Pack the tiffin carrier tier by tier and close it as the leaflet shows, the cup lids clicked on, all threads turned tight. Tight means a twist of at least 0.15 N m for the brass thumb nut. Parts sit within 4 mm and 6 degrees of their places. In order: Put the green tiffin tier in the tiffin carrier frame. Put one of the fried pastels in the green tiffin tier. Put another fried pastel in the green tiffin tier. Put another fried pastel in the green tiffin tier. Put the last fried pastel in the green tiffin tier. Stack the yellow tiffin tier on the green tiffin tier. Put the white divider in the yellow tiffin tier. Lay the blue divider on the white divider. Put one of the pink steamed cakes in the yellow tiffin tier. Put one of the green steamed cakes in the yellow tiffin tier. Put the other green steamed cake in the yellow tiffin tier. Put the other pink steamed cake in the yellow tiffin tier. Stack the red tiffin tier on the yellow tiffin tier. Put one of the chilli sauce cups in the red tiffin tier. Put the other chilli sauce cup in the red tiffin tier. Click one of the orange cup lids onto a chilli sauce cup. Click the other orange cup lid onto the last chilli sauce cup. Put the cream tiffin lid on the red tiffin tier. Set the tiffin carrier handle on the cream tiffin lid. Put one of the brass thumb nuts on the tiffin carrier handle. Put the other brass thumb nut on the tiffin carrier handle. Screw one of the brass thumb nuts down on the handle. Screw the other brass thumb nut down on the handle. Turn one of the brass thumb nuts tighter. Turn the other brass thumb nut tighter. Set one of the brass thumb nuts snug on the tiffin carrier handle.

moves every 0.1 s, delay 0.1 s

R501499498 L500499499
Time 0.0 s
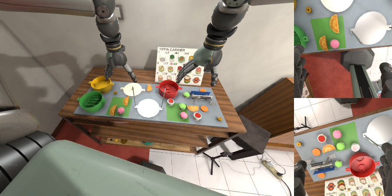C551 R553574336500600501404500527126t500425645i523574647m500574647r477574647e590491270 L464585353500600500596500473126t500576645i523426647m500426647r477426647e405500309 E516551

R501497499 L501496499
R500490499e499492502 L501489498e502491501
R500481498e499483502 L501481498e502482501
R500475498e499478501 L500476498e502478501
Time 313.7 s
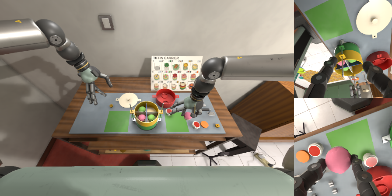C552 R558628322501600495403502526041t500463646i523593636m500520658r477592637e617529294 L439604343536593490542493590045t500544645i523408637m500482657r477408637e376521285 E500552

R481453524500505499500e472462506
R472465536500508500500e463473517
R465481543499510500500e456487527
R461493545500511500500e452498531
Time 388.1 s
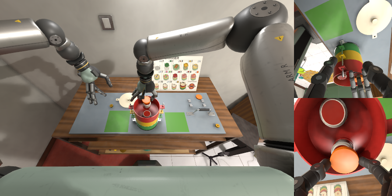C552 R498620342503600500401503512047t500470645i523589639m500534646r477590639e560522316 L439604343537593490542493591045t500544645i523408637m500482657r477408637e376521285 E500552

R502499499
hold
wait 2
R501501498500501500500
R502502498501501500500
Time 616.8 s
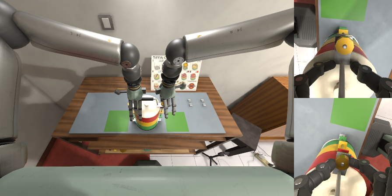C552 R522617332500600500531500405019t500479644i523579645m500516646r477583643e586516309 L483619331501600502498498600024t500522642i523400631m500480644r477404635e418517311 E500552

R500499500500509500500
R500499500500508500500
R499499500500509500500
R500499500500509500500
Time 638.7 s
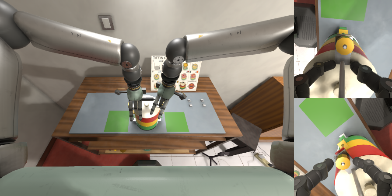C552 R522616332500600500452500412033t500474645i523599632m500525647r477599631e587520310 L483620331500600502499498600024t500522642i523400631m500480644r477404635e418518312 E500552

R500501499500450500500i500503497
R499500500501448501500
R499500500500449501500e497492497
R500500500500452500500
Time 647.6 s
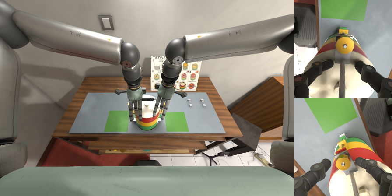C552 R522617333500600500462500407042t500470644i523600632m500529646r477601630e587520311 L484619331501600502499498600037t500530645i523397629m500475646r477399631e418517312 E500552

R500499500500483500500i500502498 L498496498m500479503
R498499499501476500500 L499491498t500507501
R494499498501474500500 L500492497t500491498i500501501m500513498r500499499
R490498497500481500500 L495496497t500476493i500506505m500540489r500502501
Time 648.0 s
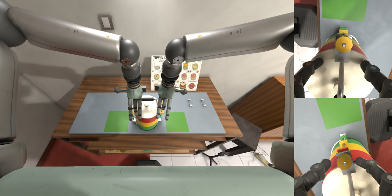C552 R521617332500600500488500401042t500470644i523602629m500529646r477602629e587518309 L483616330500600500499500600067t500541647i523397629m500456649r477399631e418516310 E500552

R484499497500491500500 L487499497t500502498i500499500m500493498r500498498
R481500499 L481500498t500505499m500482500
R482503500 L478500498t500507501m500479502
R488503499 L481500499500492500500t500497500m500498499
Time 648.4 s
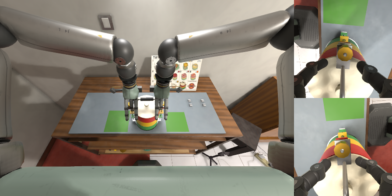C552 R515617332500600500501500400042t500470644i523602629m500529646r477602629e581518311 L478616330500600500499500600056t500535645i523398630m500461647r477401632e413516309 E500552

L490500499500478501500m500507500
L498501498499468501500t500495500m500510500e499504502
L501501498499464501500t500498500m500505500
L501501499500465501500t500486497i500504503m500520496r500499499
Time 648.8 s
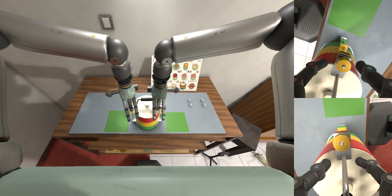C552 R513618332500600500501500400042t500470644i523602629m500529646r477602629e579519312 L474617329500600499464501593047t500531645i523397629m500467647r477400632e409517307 E500552

R500500499 L500501499500467500500t500499500i500500501m500501500r500497498
L500500499500476500500t500500501m500501500
L499500499500489500500t500504501
Li500499499m500499501
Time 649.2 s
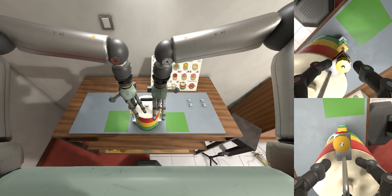C552 R513618332500600500501500400042t500470644i523602629m500529646r477602629e579519312 L474617329499600499430501571037t500528645i523398629m500473646r477399630e408520308 E500552

L501499498500500500500
hold
hold
L500500499
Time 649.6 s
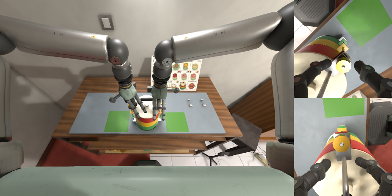C552 R513618332500600500501500400042t500470644i523602629m500529646r477602629e579519312 L474617329500600499429501571039t500529645i523397629m500472647r477398629e408520308 E500552

hold
hold
R501499498
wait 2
L500500498
R500500499
R500503499
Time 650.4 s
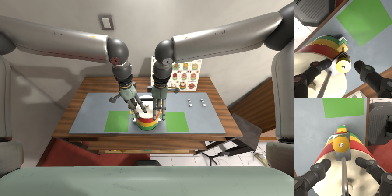C552 R513618332500600500501500400042t500470644i523602629m500529646r477602629e579519312 L474617329500600499429501571039t500529645i523397629m500472647r477398629e408520308 E500552

R500505499
R500506499
R500507498
R500507498t500502500m500496500
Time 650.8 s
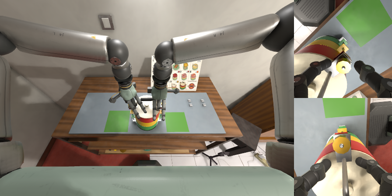C552 R513619332500600501500501400042t500470644i523602629m500530646r477602629e579519313 L474617329500600499429501571039t500529645i523397629m500472647r477398629e408520309 E500552

Rt500507499i500495504m500489498r500497503
Rt500513498i500494505m500481496r500494505
Rt500514497i500494505m500479495r500494505
Rt500497502i500504497m500508503r500503498
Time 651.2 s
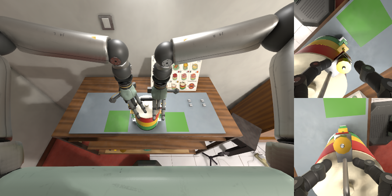C552 R513619333500600502500502400032t500472643i523599632m500522644r477600631e579520313 L474617330500600499429501571039t500529645i523397629m500472647r477398629e408520309 E500552

R501508498t500491503m500512504
R501509499t500488503m500516504
Rt500486504m500516504
Rt500485504m500517504
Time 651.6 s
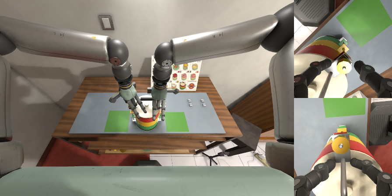C552 R513619333500600501500501400026t500478642i523602629m500521644r477602630e579520314 L474617330500600499429501571039t500529645i523397629m500472647r477398629e408520309 E500552

Rt500484504m500518504
Rt500483504m500518504
Rt500482504m500518504
Rt500483503m500518503
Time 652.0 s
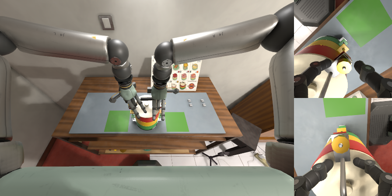C552 R513619333500600501500501400035t500473644i523603629m500526645r477602629e579520314 L474617330500600499429501571039t500529645i523397629m500472647r477398629e408520309 E500552

Rt500483503
Rm500516503 L502500502
Rt500486502m500515503 L502500504
L502500503
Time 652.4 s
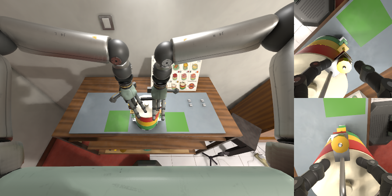C552 R513619333500600502500502400046t500468645i523603629m500531646r477602629e579520314 L474617330500600499429501571039t500529645i523397629m500472647r477398629e409521310 E500552

R502510498t500489501
Rt500491501m500512503
Rt500493501
Rt500495501m500511503
Rt500496501
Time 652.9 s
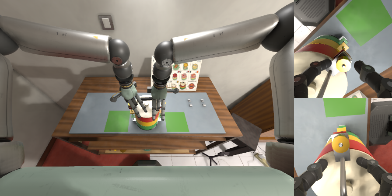C552 R513619333500600501500501400051t500463646i523603629m500531647r477602629e579520313 L474617331500600499429501571039t500529645i523397629m500472647r477398629e409521310 E500552

Rt500498501m500510503
Rt500499501 L501499500
Rt500500501
Rt500501500m500509502
Rt500502500m500508502
Rt500502500m500507502
Rt500503500m500506502
Rt500503500m500505502
Rt500504500m500504502
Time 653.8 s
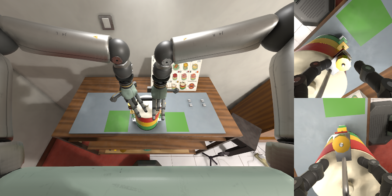C552 R513619333500600501500501400050t500466646i523603629m500534647r477602629e579520313 L474617331500600499429501571039t500529645i523397629m500472647r477398629e409520310 E500552

Rm500503502 Lt500497500m500504500
Rt500505500m500501502 Lt500495500m500506500
hold
Rt500506499m500499501 Lt500495500m500506500
Lt500495500m500506500
Rt500506499m500498501 Lt500495500m500506500
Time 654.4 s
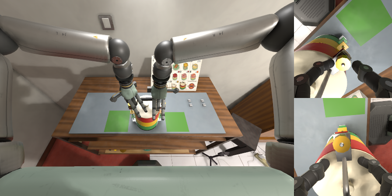C552 R513619333500600501500501400049t500467645i523603629m500534647r477602629e579520313 L474617331500600499429501571029t500525645i523397629m500478647r477398629e409520310 E500552

Rm500497501 Lt500495500m500501500
Rm500496502 Lt500499500m500503499
Rm500495502 Lt500490496i500503503m500518493r500503502
Rt500504500 L500500500t500480491i500505504m500533483r500506505
Rm500495501 Lt500473486i500506505m500541475r500506505
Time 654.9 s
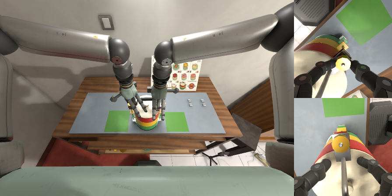C552 R513619333500600500500500400044t500470645i523603629m500532647r477602629e579520313 L474617331500600499429501571021t500520645i523398630m500482647r477399630e409520310 E500552

Rm500495501 Lt500474487i500506505m500540476r500506505
Rm500495501 L500499500500502500500i500506505r500506505
Rm500494501 L500499500500505500500i500507505r500507505
Rt500502500 L500499500500508500500i500507505r500507504
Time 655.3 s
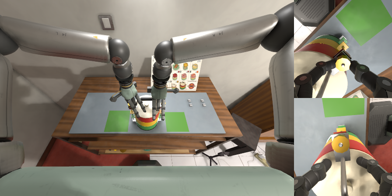C552 R513619333500600500501500400043t500471645i523603629m500531647r477602629e579520313 L474617331500600498431501572019t500519644i523406636m500482646r477406636e409521310 E500552

Rm500493500 L500499500500509500500i500507504r500507504e503495499
L500499500500510500500i500507504r500507504
Rt500501500m500493500 L501499500500510500500i500507504r500507504
L501499500500509500500i500507504r500507504
